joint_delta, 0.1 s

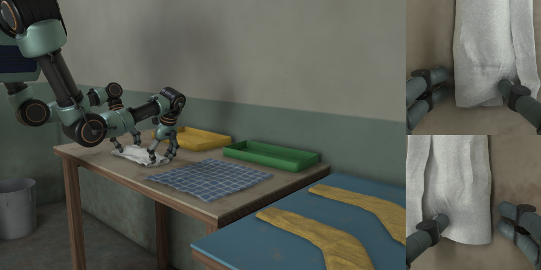R joints 17 -7 88 14 -102 3, 513 -113 20, 3 34 -94, 100 3 5, 52, tips 0 -35 145, 12 34 146, -12 34 147. L joints 15 -8 90 15 -101 6, 504 97 20, 5 -38 -92, -100 -2 -4, 52, tips 0 35 145, 12 -34 147, -12 -34 147. Torso joints 756. Base. Camera -225 -1134 382, 66 72 -22, 73 -68 0

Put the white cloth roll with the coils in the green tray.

R500500498500500500495t500504500i500496500m500496500 L501500497500500501495t500496500i500504500m500504500
